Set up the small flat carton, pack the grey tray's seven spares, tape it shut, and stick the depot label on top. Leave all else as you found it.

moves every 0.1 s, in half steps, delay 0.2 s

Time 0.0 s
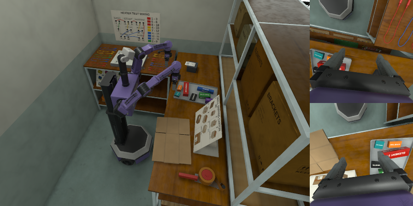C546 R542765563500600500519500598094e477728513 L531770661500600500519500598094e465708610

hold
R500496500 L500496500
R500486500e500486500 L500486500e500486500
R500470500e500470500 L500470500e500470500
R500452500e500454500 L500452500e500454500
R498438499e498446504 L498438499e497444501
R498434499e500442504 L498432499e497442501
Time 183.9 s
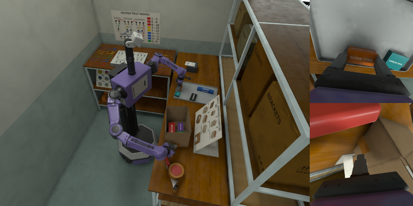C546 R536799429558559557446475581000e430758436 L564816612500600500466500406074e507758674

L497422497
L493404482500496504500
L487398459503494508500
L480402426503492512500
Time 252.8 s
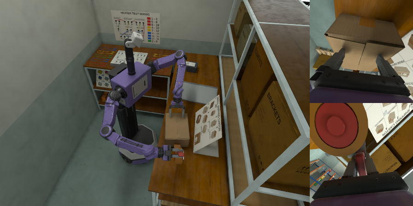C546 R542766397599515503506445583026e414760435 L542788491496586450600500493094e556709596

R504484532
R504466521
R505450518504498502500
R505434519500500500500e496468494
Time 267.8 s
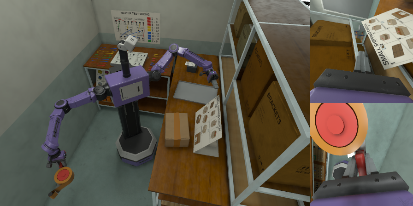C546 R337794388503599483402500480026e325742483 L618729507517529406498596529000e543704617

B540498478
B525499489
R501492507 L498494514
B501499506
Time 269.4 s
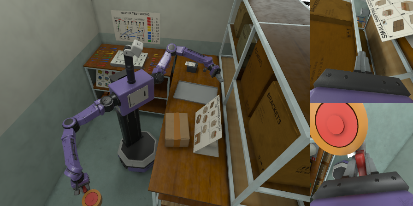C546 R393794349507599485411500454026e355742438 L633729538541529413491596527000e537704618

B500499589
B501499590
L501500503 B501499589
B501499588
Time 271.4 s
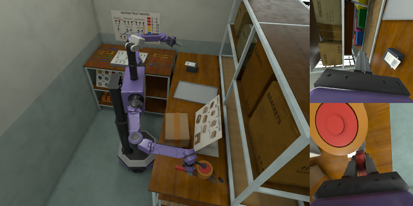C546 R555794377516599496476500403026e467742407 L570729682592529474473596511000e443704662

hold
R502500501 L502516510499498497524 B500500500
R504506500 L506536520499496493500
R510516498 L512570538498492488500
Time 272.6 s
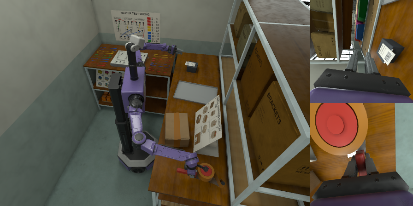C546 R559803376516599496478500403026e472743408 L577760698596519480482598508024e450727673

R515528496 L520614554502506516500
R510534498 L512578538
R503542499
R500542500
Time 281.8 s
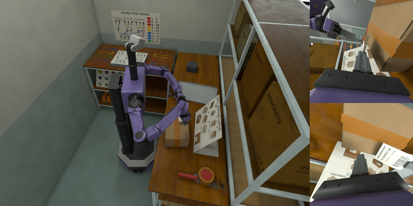C546 R555769459522597507462502592000e476739408 L554771495510517402499598517000e522773630

hold
hold
hold
hold
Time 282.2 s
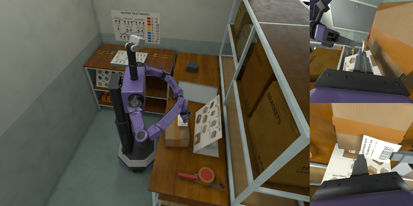C546 R554768462522597507471500596000e479739409 L552771486505514401501599514000e524776620

hold
hold
L502500501
L502500501
hold
L503500499
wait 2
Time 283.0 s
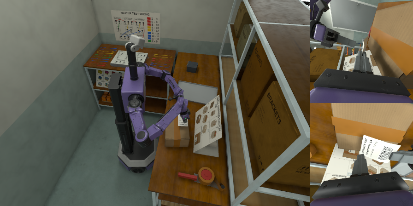C546 R554767462522597507471500596000e479739409 L552771486505514401501599514000e524776619

hold
hold
R499514506500502500500 L500522504
R501528513 L499542506500502500500
R500546526 L502556512
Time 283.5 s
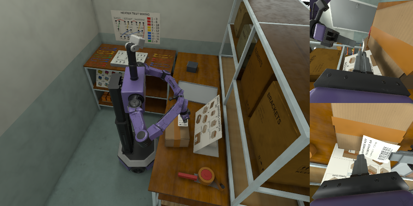C546 R554767462522597507471500596000e479739409 L553771486505514401501599514000e524776619

R502556536 L501556518e473542508
R502562545 L503552523
R502564546 L501546527
R501562542 L501540527
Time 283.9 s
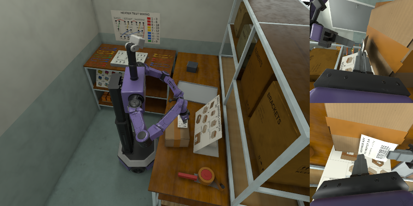C546 R555773465522597506472500596000e480740409 L553778487504514401501599514000e522780620

R500558535 L500532524
R500550524 L501522518
R500542515
R500530509
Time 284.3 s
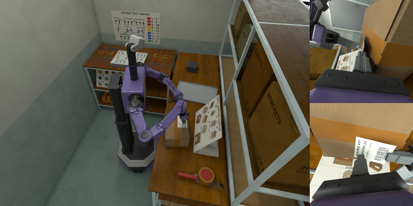C546 R555783472522597506472500596000e483742410 L553785491504514401501599514000e518785622

R498522504
R499514502
hold
hold
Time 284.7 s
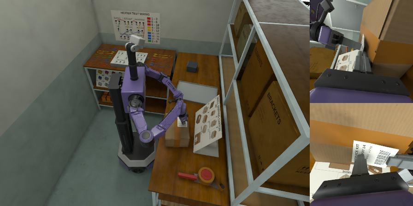C546 R555788474522597506472500596000e484743411 L553786492504514401501599514000e517786623

hold
L500496500500500500512
R500506500 L500492500
L501494507
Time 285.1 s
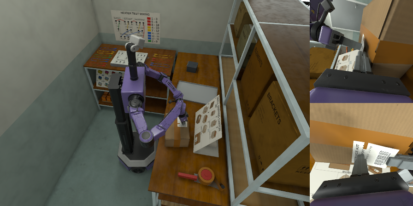C546 R555789474523597506472500596000e484743411 L553786492505514401501599514000e517786623

L502498516
L504496541e485504530
R500504500 L506494566e474504550
R500498504 L509484591e466498568
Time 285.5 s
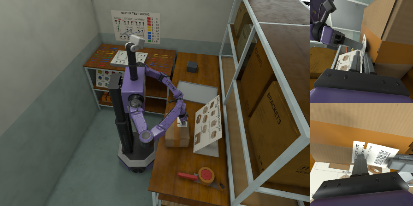C546 R555789474523597507472500596000e484743411 L553785493505514401501599514012e517785624

R501490513 L509468609e462486582
R502488536 L509440611e470470585
R504490556 L507420604e477460579
R504502556 L503430573
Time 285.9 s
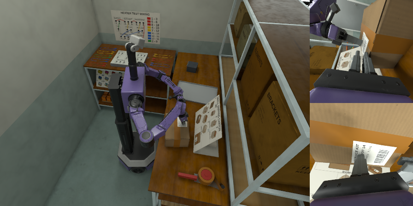C546 R555788474522597507472500596000e484743411 L554783505505514401501599514012e513785633

R501514542
R502516520
R499510506
R499498506
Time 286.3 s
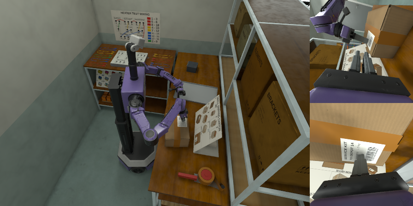C546 R556788482522597506472500596000e491743413 L555773518505514401501599514012e510780643

R502490516
R502490540
R505492559e548502525
R504504556e546506524
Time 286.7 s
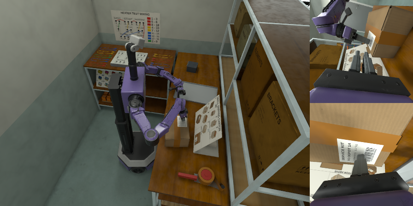C546 R555788483523597506472500596000e492743414 L555773518505514401501599514012e510779643

R502512540e531508518
R502514520e513508506
hold
hold
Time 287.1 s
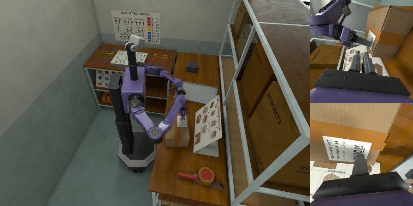C546 R556788491522597506472500596000e499744418 L555773518505514401501599514012e510780643

hold
hold
R498478504502500501540 L502480501500500500540
R493446501502500501540 L502460501500500500540
R480408496500500500540 L502436501500500500536
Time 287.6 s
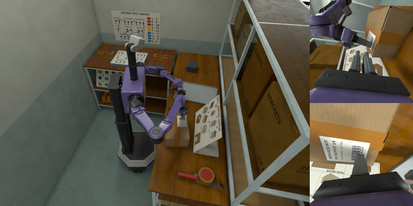C546 R556789492523597506472500596000e500744418 L555773518505514401501599514012e510780643

R464384489500500500523e482456490 L499424502
R448372484e478454490 L497428501
R443374482 L497442501
R447390486 L498464499
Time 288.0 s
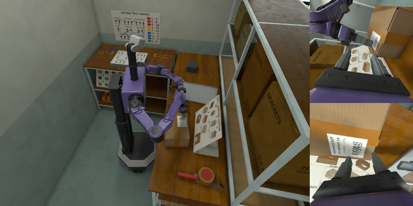C546 R554778492523597507472500596060e499740417 L555765518505514401501599514060e512775644

R459414489
R475446493
hold
hold
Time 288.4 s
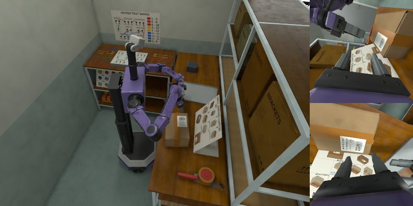C546 R546760489523597507472500596060e495733416 L555758518505514401501599514060e514770645

hold
hold
hold
hold
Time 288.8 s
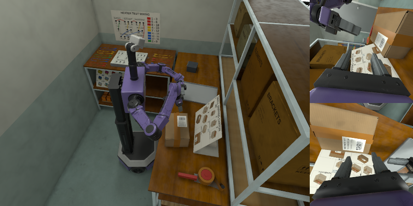C546 R544757489523597507472500596060e494731416 L555758518505514401501599514060e514770645

hold
hold
hold
hold
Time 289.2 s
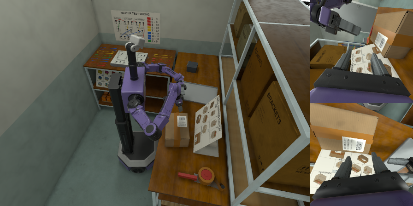C546 R544757489523597507472500596060e494731416 L555758518505514401501599514060e514770645

hold
hold
hold
hold
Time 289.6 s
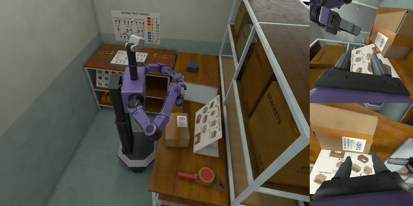C546 R544757489523597507472500596060e494731416 L555758518505514401501599514060e514770645

done
